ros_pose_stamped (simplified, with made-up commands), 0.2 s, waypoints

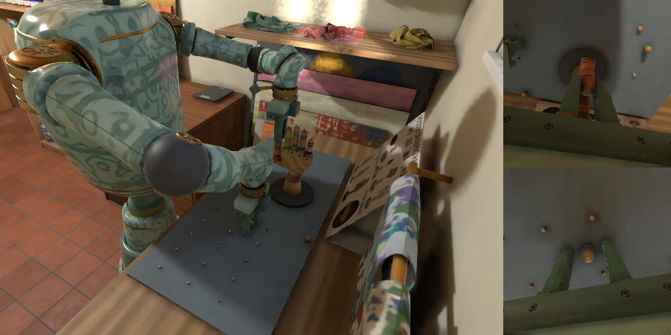R 394 -117 27, 0 0 -100, 29 96 0, 41. L 436 81 207, -1 0 -100, 29 96 0, 19. Base. Camera 483 -671 617, -14 81 -58, 98 19 4
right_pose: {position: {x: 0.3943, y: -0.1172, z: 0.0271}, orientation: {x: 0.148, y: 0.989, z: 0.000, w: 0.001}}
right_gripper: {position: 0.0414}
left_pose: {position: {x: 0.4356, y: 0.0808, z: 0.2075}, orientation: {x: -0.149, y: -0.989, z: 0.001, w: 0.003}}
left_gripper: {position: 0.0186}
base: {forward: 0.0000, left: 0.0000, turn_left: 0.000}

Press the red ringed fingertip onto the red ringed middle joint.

right_pose: {position: {x: 0.3950, y: -0.1172, z: 0.0267}, orientation: {x: 0.149, y: 0.989, z: 0.000, w: 0.001}}
left_pose: {position: {x: 0.4351, y: 0.0811, z: 0.1951}, orientation: {x: -0.149, y: -0.989, z: 0.000, w: 0.004}}
left_gripper: {position: 0.0008}
base: {forward: 0.0001, left: -0.0001, turn_left: 0.000}
